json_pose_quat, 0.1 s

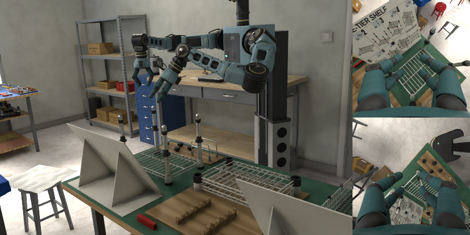R 557 -134 355, 0 0 -100, -95 31 0, 32, tips 19 -24 131, 19 24 131, -19 24 131, -19 -24 131. L 560 219 351, 61 -13 -78, -20 -98 1, 32, tips 19 24 131, 19 -24 131, -19 -24 131, -19 24 131. Base. Camera 790 1579 627, -22 -94 -26, -97 24 -7
{"right": {"position": [0.557, -0.134, 0.355], "rotation": [0.001, 0.586, -0.810, -0.001], "gripper": 0.032, "thumb": [0.019, -0.024, 0.131], "index": [0.019, 0.024, 0.131], "middle": [-0.019, 0.024, 0.131], "ring": [-0.019, -0.024, 0.131]}, "left": {"position": [0.560, 0.219, 0.351], "rotation": [0.036, 0.940, -0.096, 0.326], "gripper": 0.032, "thumb": [0.019, 0.024, 0.131], "index": [0.019, -0.024, 0.131], "middle": [-0.019, -0.024, 0.131], "ring": [-0.019, 0.024, 0.131]}, "base": [0.000, 0.000, 0.000]}

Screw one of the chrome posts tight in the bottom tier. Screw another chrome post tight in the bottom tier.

{"right": {"position": [0.556, -0.134, 0.355], "gripper": 0.033, "middle": [-0.019, 0.025, 0.131]}, "left": {"position": [0.560, 0.220, 0.351]}, "base": [0.024, -0.023, 0.116]}
